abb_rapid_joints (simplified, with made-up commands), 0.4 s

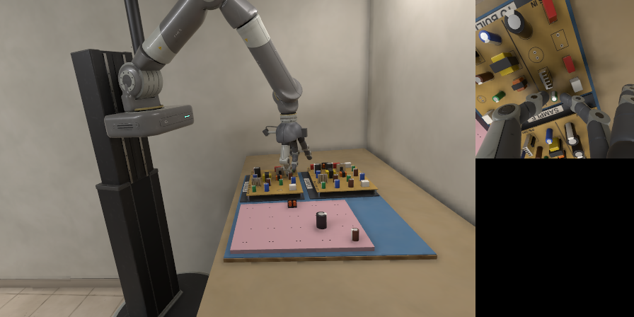R joints 3 49 28 109 -52 37 -38, 537 178 60, 0 0 -100, 14 99 0, 19, tips 0 -23 176, 30 121 160, 0 20 178, -30 123 158. Torso joints 902. Base. Camera 780 -785 381, -42 87 -26, 91 40 -10
MoveAbsJ [2.8,49.3,28.2,109.2,-51.8,37.3,-37.5], v10, fine, tool0;
g_MoveTo 19.0;
Set_thumb [0.0,-22.6,176.2];
Set_index [30.3,121.3,160.1];
Set_middle [0.0,19.7,177.9];
Set_ring [-30.3,123.1,158.3];
Set_torso [901.7];
Set_base [0.0,0.0,0.0];

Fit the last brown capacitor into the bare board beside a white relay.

MoveAbsJ [5.1,46.6,30.3,109.6,-50.4,40.2,-40.9], v80, fine, tool0;
g_MoveTo 20.1;
Set_thumb [0.0,-22.8,176.2];
Set_index [30.3,124.9,157.4];
Set_middle [0.0,21.3,177.8];
Set_ring [-30.3,124.5,156.7];
